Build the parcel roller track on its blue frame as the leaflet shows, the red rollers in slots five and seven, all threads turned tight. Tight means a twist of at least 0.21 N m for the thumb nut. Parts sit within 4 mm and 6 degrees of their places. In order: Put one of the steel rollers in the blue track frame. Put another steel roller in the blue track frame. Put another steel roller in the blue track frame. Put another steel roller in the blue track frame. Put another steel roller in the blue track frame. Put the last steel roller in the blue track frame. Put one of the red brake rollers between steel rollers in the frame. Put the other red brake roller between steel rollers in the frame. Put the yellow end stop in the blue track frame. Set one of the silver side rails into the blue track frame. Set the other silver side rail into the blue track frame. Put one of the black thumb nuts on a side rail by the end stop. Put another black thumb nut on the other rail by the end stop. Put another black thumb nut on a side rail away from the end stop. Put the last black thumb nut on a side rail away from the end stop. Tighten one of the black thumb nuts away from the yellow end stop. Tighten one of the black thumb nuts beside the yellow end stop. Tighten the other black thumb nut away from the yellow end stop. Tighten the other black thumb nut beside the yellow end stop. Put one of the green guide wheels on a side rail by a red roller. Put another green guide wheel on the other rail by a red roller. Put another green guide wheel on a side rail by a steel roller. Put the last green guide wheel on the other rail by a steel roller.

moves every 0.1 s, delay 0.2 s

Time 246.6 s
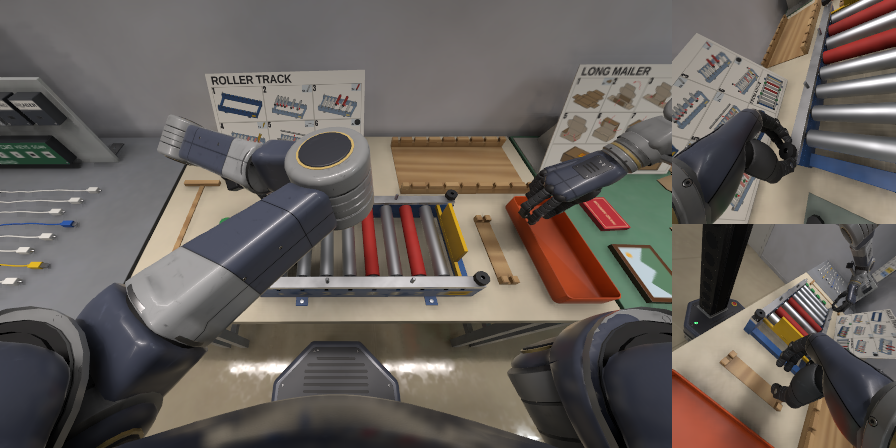C556 R602598320500600500402500482026t515526625i524567625m506568625r490541566l479540559e620554254 L454613349500600500423500436021t516471624i524435625m506436625r490457556l478458551e493547296 E500556

L496477497t500507500i500492500m500491500r500501502l500501501e500486498
L486473493500497500500t500508500i500492500m500491500r500503503l501503503e496486501
L474477489500494500500i500494500m500494500r500502506l501502505e491489506
L465489485500493500500r500501504e485495512
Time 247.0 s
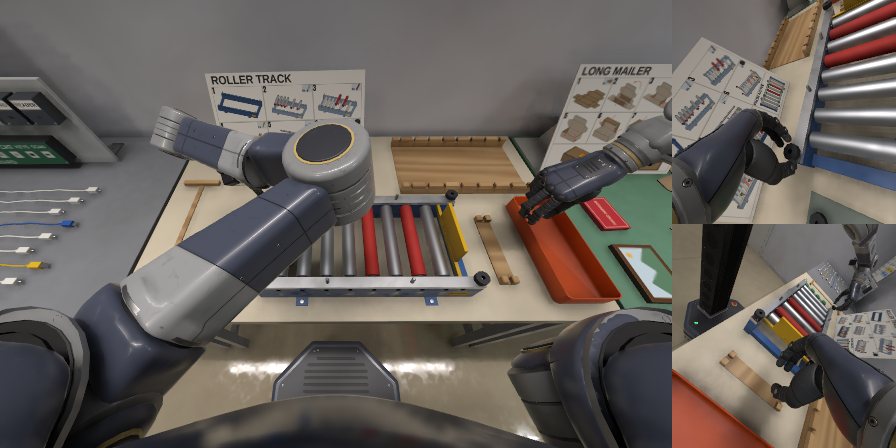C556 R602598320500600500402500482026t515526625i524567625m506568625r490541566l479540559e620554254 L453608348500600500423500436030t515475624i524431625m506431625r490458556l478459551e493543295 E500556

L460504483500492500500r500500503l500500502e481502516
L463519485500493500500r500500502l500500502e479511518
L470530487500494499500r500500502e481516517
L480536491500496500500r500500502e487519512
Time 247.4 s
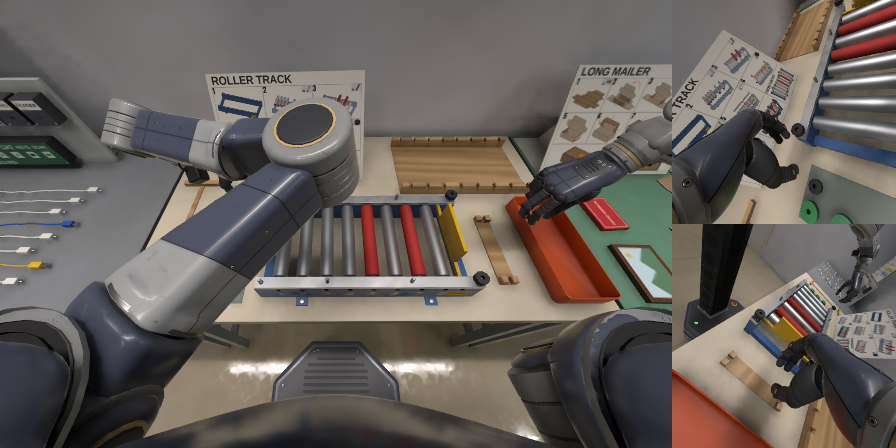C556 R602598320500600500402500482026t515526625i524567625m506568625r490541566l479540559e620554254 L439603342500600500431500428041t515481624i524425625m506425625r490460562l479461556e487541300 E500556

L489536495500498500500r500500502l500500502e492520508
L495529497r500500502e495516505
L498521498r500500502
L499511499l501500501
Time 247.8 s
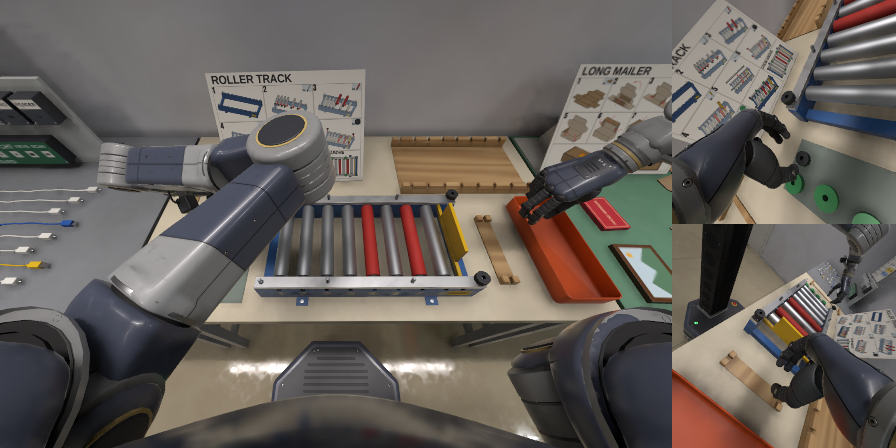C556 R602598320500600500402500482026t515526625i524567625m506568625r490541566l479540559e620554254 L430618339500600500435500424042t515481624i524425625m506425625r490460564l478461558e480549305 E500556

hold
hold
hold
hold
L499508499t500495500i500505500m500505500
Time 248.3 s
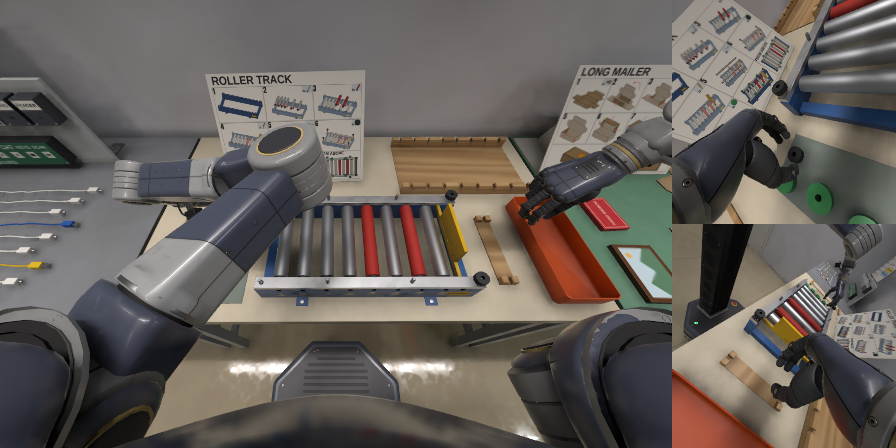C556 R602598320500600500402500483026t515526625i524567625m506568625r490541566l479540559e620555254 L430624338500600500435500424042t515481624i524425625m506425625r490460566l479461559e480552306 E500556

L499516499
L499517499i500505500m500505500
L499513499t500496500i500505500m500505500
L499507499i500505500m500505500
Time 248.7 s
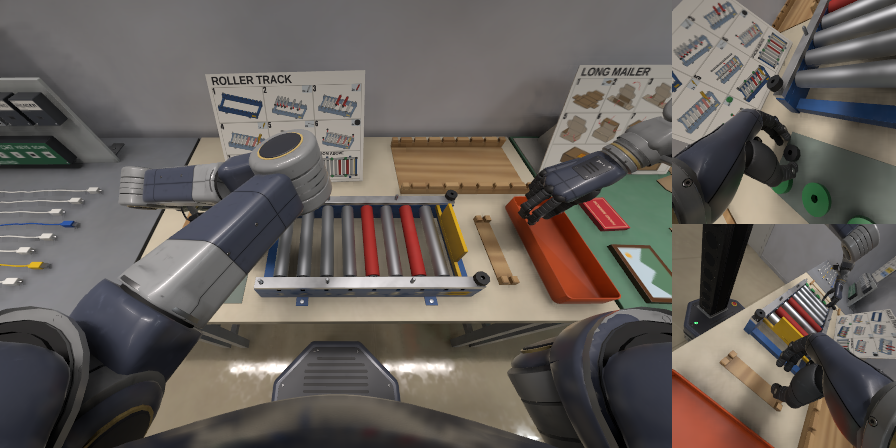C556 R602598320500600500402500482026t515526625i524567625m506568625r490541566l479540559e620555254 L430628338500600500435500424033t515477624i524429625m506429625r490460566l479461559e479554306 E500556

L499502499t500497500i500505500m500505500
Lt499496500i500505500m500505500
Li500505500m500505500
Lt500501500i500505500m500501500
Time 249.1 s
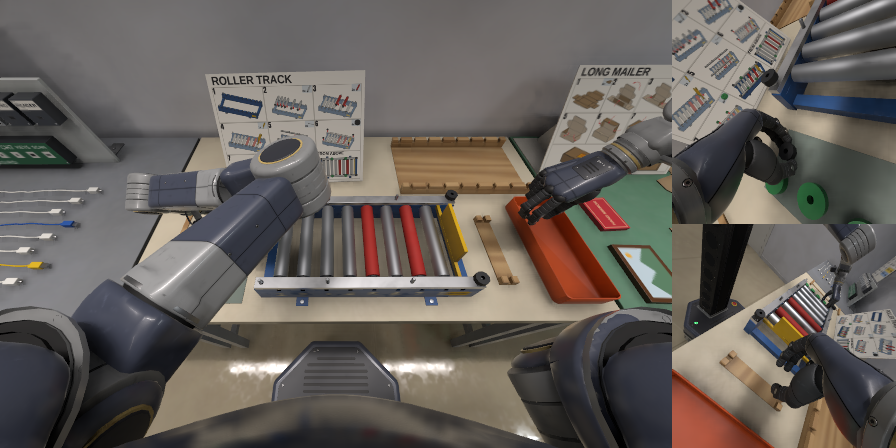C556 R602598320500600500402500482026t515526625i524567625m506568625r490541566l479540559e620555254 L430631338500600500435500424025t516474624i524434625m506435625r490460566l479461559e479557307 E500556

Lt501494499i499502499m500503499
Lt502487496i499504498m500505497r500500497l500500498
L499498499t502483496i499505498m500506497
L500486499t501488497i499505499m500505498r500500497l501500497e503490499
